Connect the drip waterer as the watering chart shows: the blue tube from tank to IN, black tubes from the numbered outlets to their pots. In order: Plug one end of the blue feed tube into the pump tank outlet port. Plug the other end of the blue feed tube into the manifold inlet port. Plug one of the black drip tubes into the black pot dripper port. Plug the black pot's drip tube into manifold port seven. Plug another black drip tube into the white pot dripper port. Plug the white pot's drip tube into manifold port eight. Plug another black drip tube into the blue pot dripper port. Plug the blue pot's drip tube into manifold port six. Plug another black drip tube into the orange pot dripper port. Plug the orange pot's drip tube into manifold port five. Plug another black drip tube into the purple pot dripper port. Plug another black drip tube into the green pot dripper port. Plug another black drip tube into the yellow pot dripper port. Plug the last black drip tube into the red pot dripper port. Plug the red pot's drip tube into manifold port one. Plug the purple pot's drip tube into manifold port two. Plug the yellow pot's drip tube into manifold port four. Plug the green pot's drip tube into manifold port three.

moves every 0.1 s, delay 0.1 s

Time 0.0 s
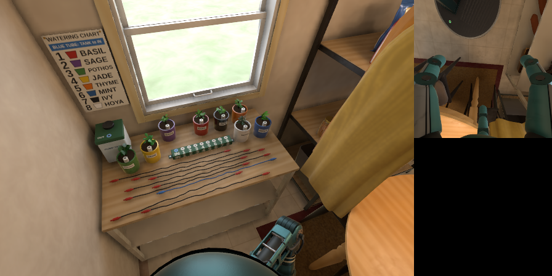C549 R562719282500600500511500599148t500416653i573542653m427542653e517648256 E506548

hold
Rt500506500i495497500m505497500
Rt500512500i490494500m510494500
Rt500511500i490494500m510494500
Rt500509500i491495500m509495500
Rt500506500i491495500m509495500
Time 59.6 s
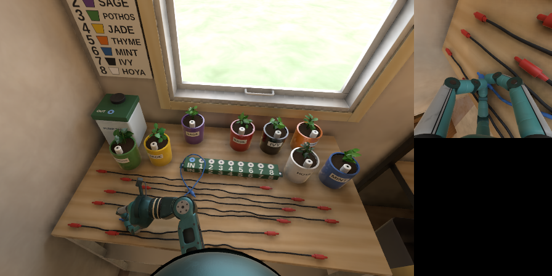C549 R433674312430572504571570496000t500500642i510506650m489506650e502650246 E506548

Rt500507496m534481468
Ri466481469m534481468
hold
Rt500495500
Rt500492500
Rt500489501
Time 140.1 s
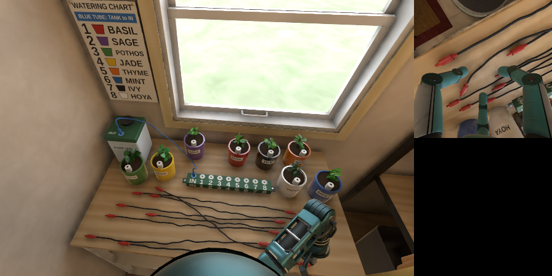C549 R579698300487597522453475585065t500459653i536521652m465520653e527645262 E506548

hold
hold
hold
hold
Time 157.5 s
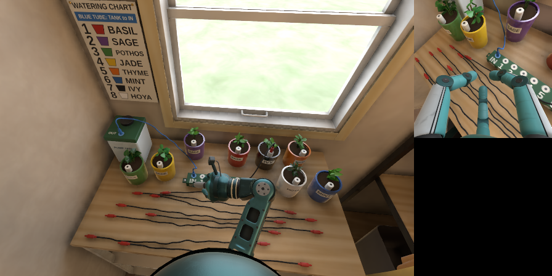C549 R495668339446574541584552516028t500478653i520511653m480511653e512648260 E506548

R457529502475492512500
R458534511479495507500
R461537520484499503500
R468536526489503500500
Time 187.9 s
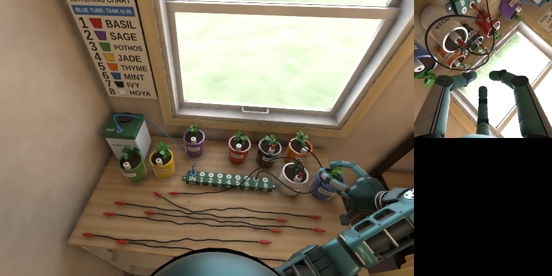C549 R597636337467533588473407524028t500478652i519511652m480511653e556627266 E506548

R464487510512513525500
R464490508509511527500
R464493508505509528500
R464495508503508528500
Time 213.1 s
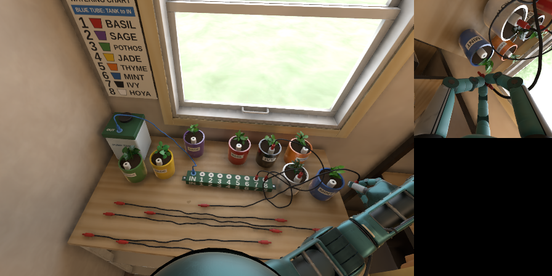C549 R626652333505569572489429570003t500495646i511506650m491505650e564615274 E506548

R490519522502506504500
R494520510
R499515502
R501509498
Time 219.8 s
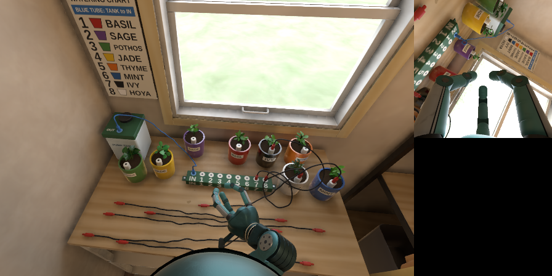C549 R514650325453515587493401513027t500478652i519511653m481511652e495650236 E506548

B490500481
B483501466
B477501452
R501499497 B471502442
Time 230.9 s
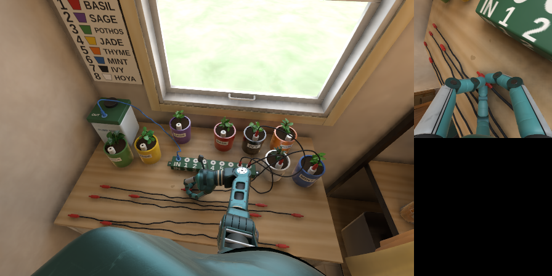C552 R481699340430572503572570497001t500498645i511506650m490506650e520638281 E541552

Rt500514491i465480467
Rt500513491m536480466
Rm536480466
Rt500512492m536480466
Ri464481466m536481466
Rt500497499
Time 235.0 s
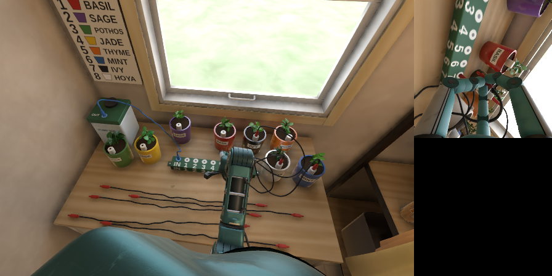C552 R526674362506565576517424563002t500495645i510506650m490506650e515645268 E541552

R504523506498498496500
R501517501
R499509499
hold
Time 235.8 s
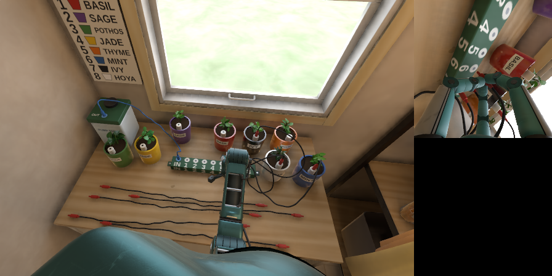C552 R529685364509568573508426567002t500495645i510506650m490506650e515644270 E541552

hold
hold
hold
hold
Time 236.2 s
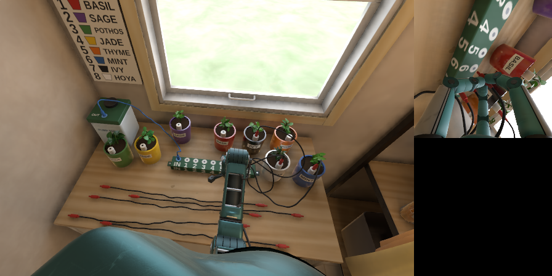C552 R529685364509568573508426567002t500495645i510506650m490506650e515644270 E541552

hold
R499503499501501501500
R499505498502501501500
R499508497502501501500
R500508499
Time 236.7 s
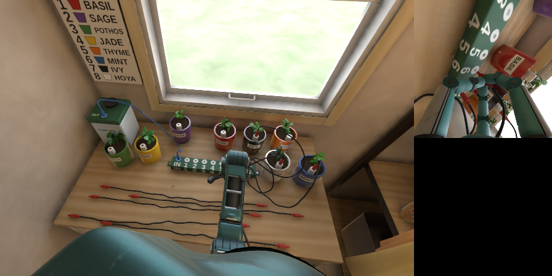C552 R528686364509567574509425566002t500495645i510506650m490506650e514644269 E541552

R500508500
R500507500
R500506499
hold
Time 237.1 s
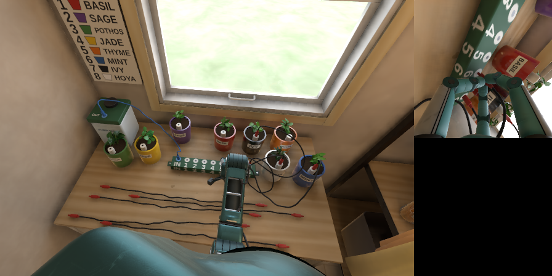C552 R528689364509566575510425565002t500495645i510506650m490506650e514645268 E541552

hold
hold
R500503500
hold
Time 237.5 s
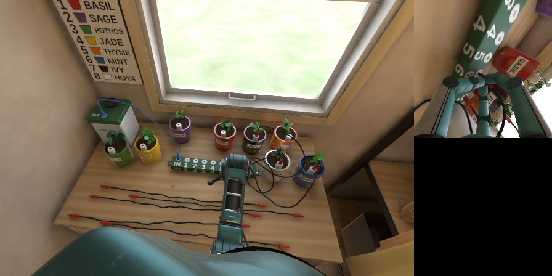C552 R528689364509566575510425565002t500495645i510506650m490506650e514645267 E541552

hold
R500507500
R499512500
R499514499
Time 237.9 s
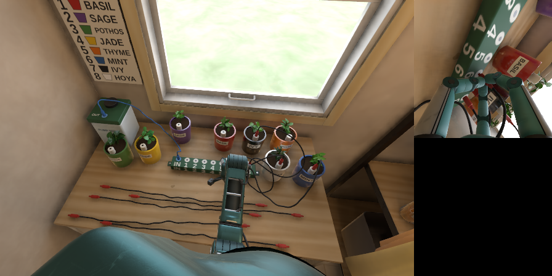C552 R528689365509565575510424564002t500495645i510506650m490506650e514645268 E541552

R500515498
R500512500
hold
hold
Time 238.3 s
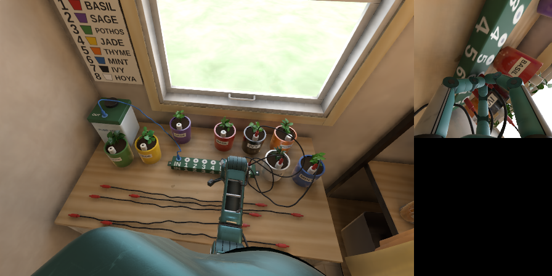C552 R528691365509564576510423564002t500495645i510506650m490506650e514645268 E541552

R500509499i480488486m520488486
R500507499t500499500i499500500m501500500
R500505499i501500500m499500500
R500502500t500498500i501501500m499501500
Rt500497501i501501500m498501500
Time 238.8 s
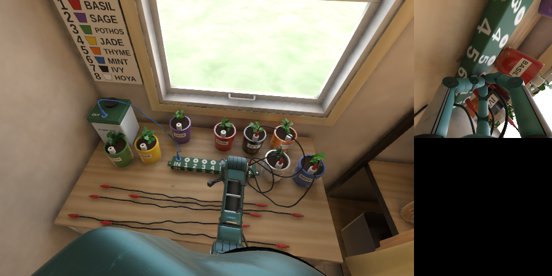C552 R528692364509566575510425565004t500495645i511507650m489506651e514645267 E541552

R500498501t500497501i502501500m498501500
R500497497t500498500i503502500m497502500
R499495493
R498492487t500498500i503502500m497502500
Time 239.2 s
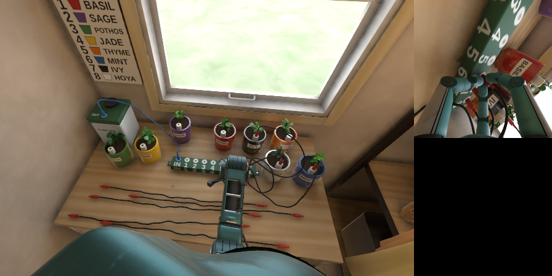C552 R528691363509566575510425565009t500492646i513508650m487507650e514645267 E541552

R498488483t500493504i503502501m496502501
R498483479t500490506i503502502m496502502
R497478476t500491506i503502502m497502502
R494474470501497497500t500494503
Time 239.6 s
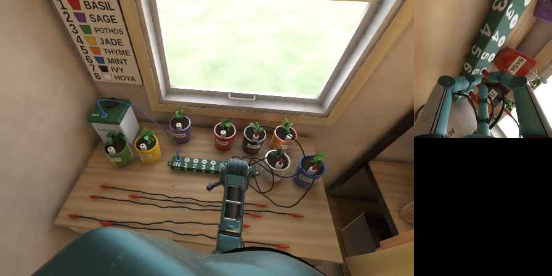C552 R527686356509566574510425565019t500485649i517510651m483510651e513647261 E541552

R492473465501493493500t500496502
R489479465500486486500
R487488468499480481500
R488494473498477478500t500499500
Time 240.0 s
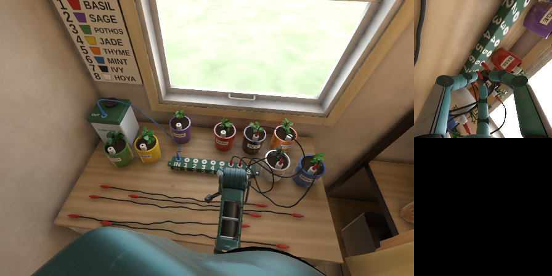C552 R524676343508565576495424565026t500479652i519511652m482511652e511649250 E541552

R490496476496476477500m499501500
R492498478494477477500
R494499480492478478500
R496499481491478478500
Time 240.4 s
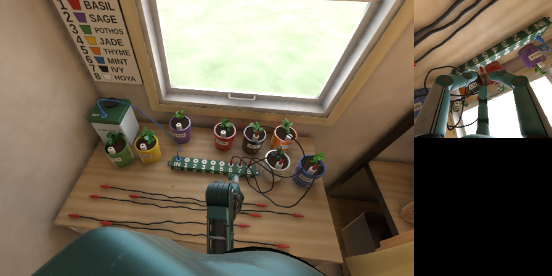C552 R519674332503567574451437560027t500478652i519511652m481511652e510649239 E541552

R497499482490479478500
R499499483489480478500
R501499484488480478500
R503498485487481478500
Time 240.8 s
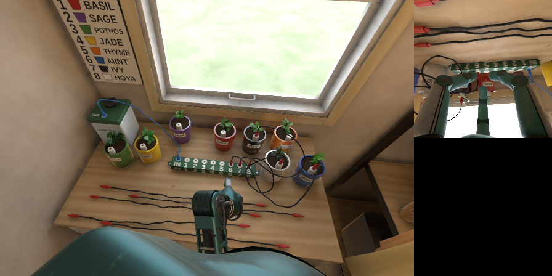C552 R518673324505576564418466546028t500478652i519511652m481511652e511649235 E541552

R504497486486482478500
R506497487484484478500
R508498488483485477500
R510498489482487477500
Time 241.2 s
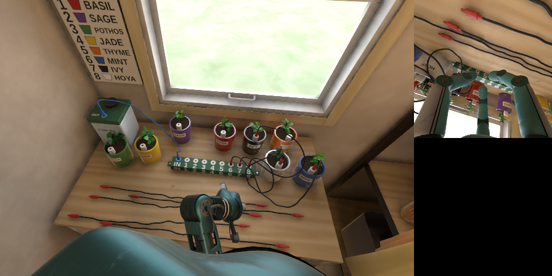C552 R520672317515585550403503525028t500478652i519511652m481511652e511649234 E541552

R512498489480490477500
R514500491479493476500
R516503494479496476500
R518507500479501477500
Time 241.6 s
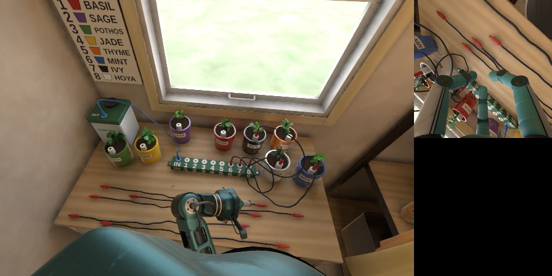C552 R526672312539587529408539504028t500478652i519511652m481511652e511649238 E541552

R520512505481506479500
R521518513486509483500
R520523520492511487500
R519525524497511493500
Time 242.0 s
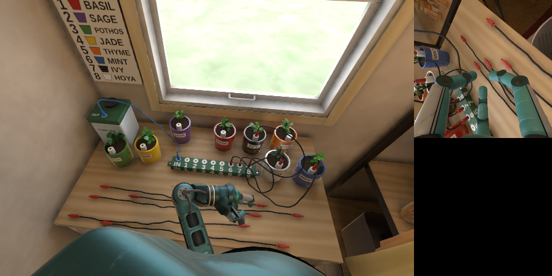C552 R535676313565576503424565495028t500478652i519511652m481511652e507649249 E541552

R517525524501510497500
R514523519503508500500
R511521514503505501500
R507518506502502501500
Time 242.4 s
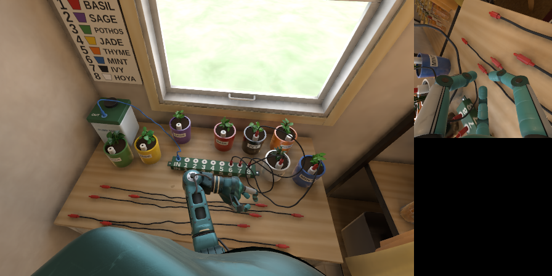C552 R542686322570571492429570505028t500478652i519511652m481511652e504645265 E541552

R503514501
R501508499
hold
hold
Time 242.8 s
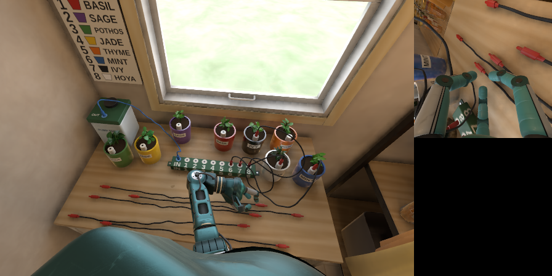C552 R544692324569572492428569508028t500478652i519511652m481511652e504644268 E541552

hold
hold
R508504499500499500500
R516508499
R520510499500499500500
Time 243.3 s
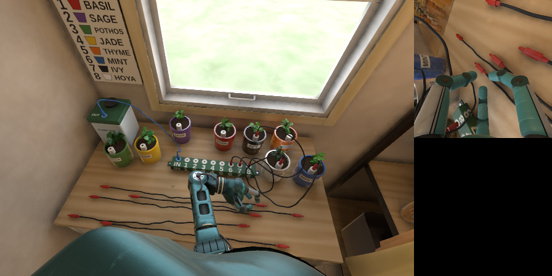C552 R547693324569572493428569507028t500478652i519511652m481511652e505645268 E541552

R520509499501499500500
R516509499
R512510499
R508508500
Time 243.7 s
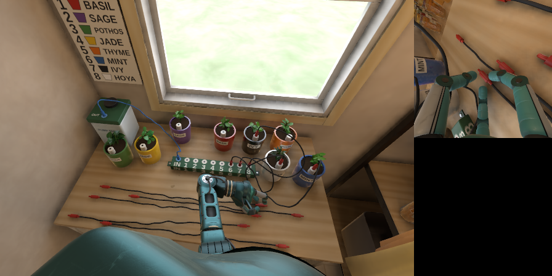C552 R554697324569572494428569507028t500478652i519511652m481511652e507645267 E541552

R504507500
R503506499i502501501
R503506499
hold
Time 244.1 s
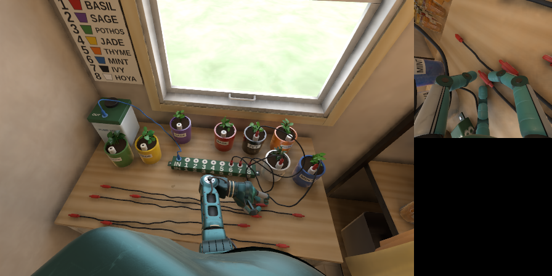C552 R556698324569572494428569507026t500478652i518510651m482510651e508645268 E541552

Ri503502502m498501502
Rt500503500i501500502m500500502
Rt500505500i498499501m502499501
Rt500505500m503498501
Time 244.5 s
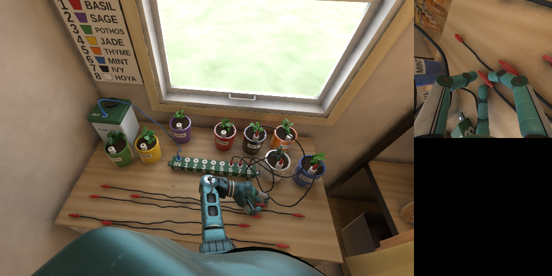C552 R555698324569572494428569507024t500479652i517510652m483510652e508645268 E541552

Rt500505500i497498501m503498501
Rt500505500i498499501m503498501
Rt500505500i498499501m503498501
Rt500505500i502501501m499501500
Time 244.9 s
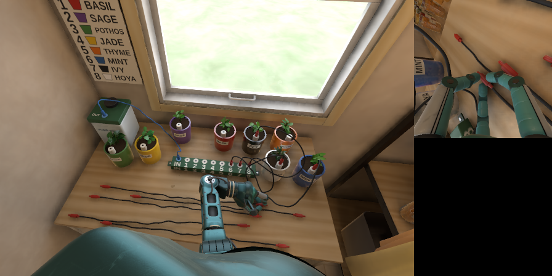C552 R555699324569572494428569507013t500486652i514508652m487507652e508645268 E541552

Rt500508496i490494495m510494494
Rt500518489i476486485m524486483
Rt500526481i465480471m536479470
Rt500525481i463479467m538478465
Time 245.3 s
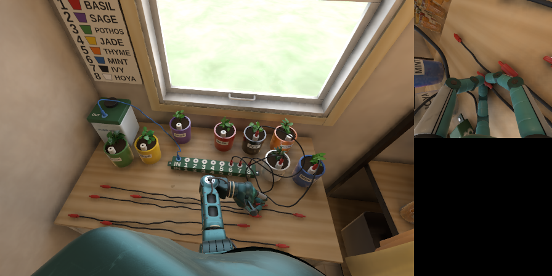C552 R556699324569572494428569507004t500495648i512507651m489506651e508645268 E541552

Rt500522483
Rt500517488i467481472m534480470
Rt500512492i471483477m530483475
Rt500509494i474485480m527484479
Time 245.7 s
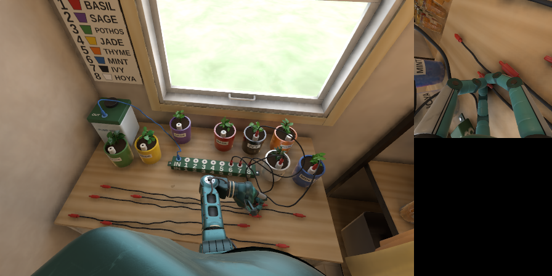C552 R556699324569572494429570507000t500500645i511506650m490506651e508645268 E541552

Rt500495500i476486483m525486482
Rt500492500
Rt500490499
Rt500497500
Rt500503500
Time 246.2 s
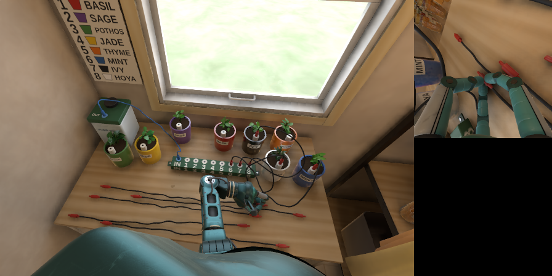C552 R556699324569572494428569507005t500491645i511506651m490506651e508645268 E541552

hold
hold
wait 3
Rt500492507i503502502m498501501
R501503500
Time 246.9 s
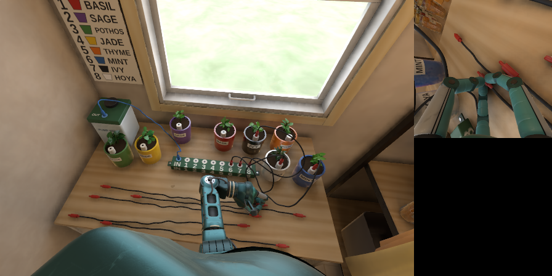C552 R556699324569572494428569507003t500495645i511506651m490506651e508645268 E541552

Rt500494506
Rt500497502i501500501m501500500
Rt500507496i490494495m512493494
Rt500519488i477486484m525485482
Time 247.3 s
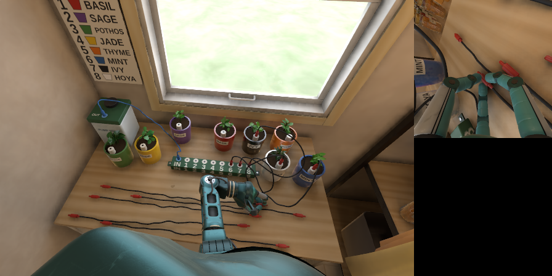C552 R556699324569572494428569507011t500487653i512507651m488507652e508645268 E541552

Rt500528480i465480470m536479468
Rt500523483i464479467m537478465
Rt500517487
hold
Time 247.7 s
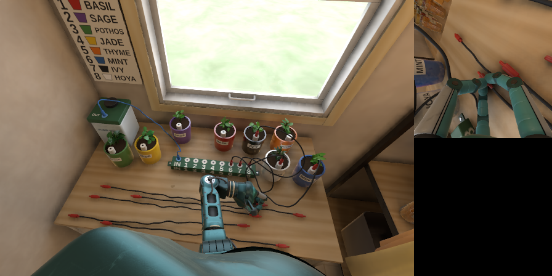C552 R556699324569572494428569507000t500501644i511506651m490506651e508645268 E541552

hold
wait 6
R501497500
R499489500
R492478496499499500500
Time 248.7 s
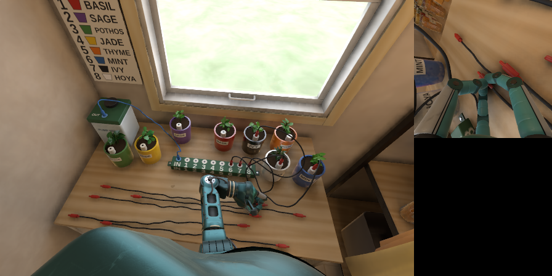C552 R556698324569572494428569507000t500502644i511506651m490506651e508645267 E541552

R483471489498498500500
R473467481497496501500
R466463476496494502500
R466459475495492503500t500515489
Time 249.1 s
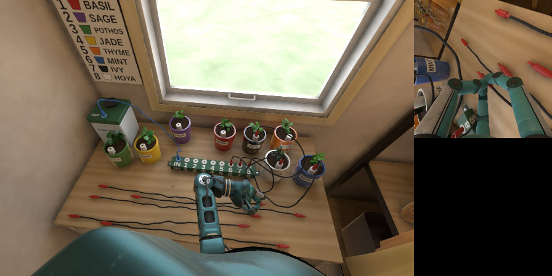C552 R549687320568573494427569503000t500502644i511506651m490506651e507647259 E541552

R469454478495490504500
R476447485498490504500
R484441495503491504500
R495439508510495504500t500514489i465480468m536479467
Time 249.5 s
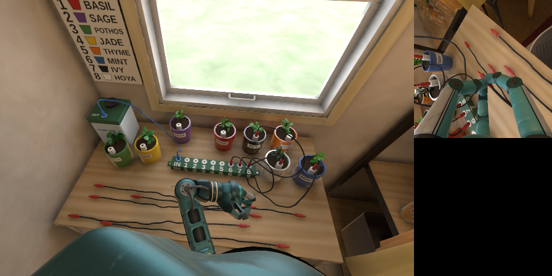C552 R536668311565576500424565490000t500502644i511506651m490506651e507649248 E541552

R506441521517499505500t500513489m535480467
R516447532522503506500t500513490i466480469m535480468
R523453538525506507500
R529460541526508509500i466481470m534480469
